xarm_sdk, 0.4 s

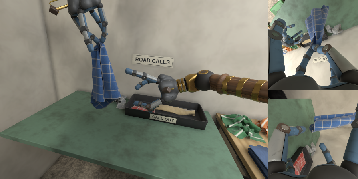R 515 -79 238, -1 93 -37, 87 19 45, 74, tips 0 -47 179, 146 0 158, 0 47 179, -143 0 160. L 508 107 469, 30 -30 -91, -13 93 -35, 0, tips 0 8 179, 116 0 177, 0 -11 179, -116 0 177. Base. Camera -42 -196 485, 90 22 -36, 26 -96 6
right.set_servo_cartesian([514.6, -78.9, 237.8, 129.8, -54.3, 146.7])
right.set_gripper_position(323)
right.move_thumb(0.0, -47.0, 179.1)
right.move_index(145.6, 0.0, 157.7)
right.move_middle(-0.2, 46.9, 178.7)
right.move_ring(-143.3, 0.0, 160.0)
left.set_servo_cartesian([507.7, 106.6, 468.9, -159.1, 13.9, -167.1])
left.set_gripper_position(0)
left.move_thumb(0.0, 8.4, 179.1)
left.move_index(116.0, -0.1, 177.1)
left.move_middle(-0.4, -11.3, 179.4)
left.move_ring(-115.5, 0.1, 177.0)
base.move(0.0, 0.0, 0.0)

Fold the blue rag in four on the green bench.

right.set_servo_cartesian([516.2, -52.5, 236.1, 139.4, -69.0, 133.9])
right.move_thumb(0.0, -47.1, 179.1)
right.move_index(145.3, 0.0, 158.1)
right.move_middle(-0.2, 47.0, 178.6)
right.move_ring(-146.7, 0.0, 157.2)
left.set_servo_cartesian([508.1, 106.8, 468.8, -159.1, 13.9, -167.1])
left.move_thumb(0.0, -3.3, 172.3)
left.move_index(116.2, -0.1, 177.2)
left.move_middle(0.2, 5.7, 169.3)
left.move_ring(-115.2, 0.1, 177.1)
base.move(0.0, 0.1, 0.0)
